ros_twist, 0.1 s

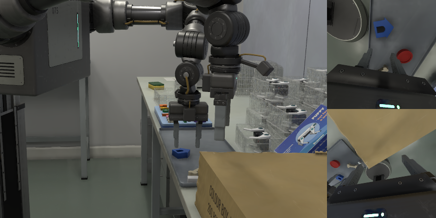R 582 -206 204, 0 0 -100, 0 -100 0, 110. L 456 107 64, -1 0 -100, 97 26 -1, 51. Camera 656 -1138 452, -21 95 -22, 98 22 2

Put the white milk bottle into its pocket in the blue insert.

right_twist: {linear: {x: 0.000, y: 0.000, z: 0.000}, angular: {x: 0.00, y: 0.00, z: 0.00}}
right_gripper: {position: 0.110}
left_twist: {linear: {x: 0.084, y: -0.276, z: -0.002}, angular: {x: -0.03, y: -0.05, z: -0.05}}
left_gripper: {position: 0.051}
